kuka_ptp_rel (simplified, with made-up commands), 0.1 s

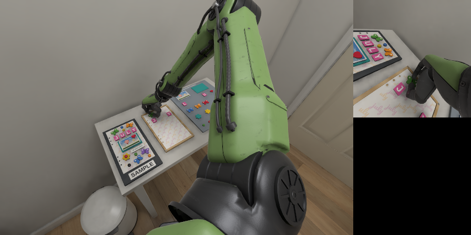R joints -50 127 105 -8 123, 501 -371 3, -3 4 -100, 99 11 -2, 6, tips 17 31 107, 18 60 109, 6 45 62, -10 43 56. Torso joints 592. Base. Head -51 48. Camera 99 -62 537, 42 -52 -75, -78 -63 0

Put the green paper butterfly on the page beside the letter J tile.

GRIP(11.4)
SET_thumb({thumb_x 0.0, thumb_y -1.1, thumb_z -1.1})
SET_index({index_x 0.0, index_y 2.2, index_z 0.0})
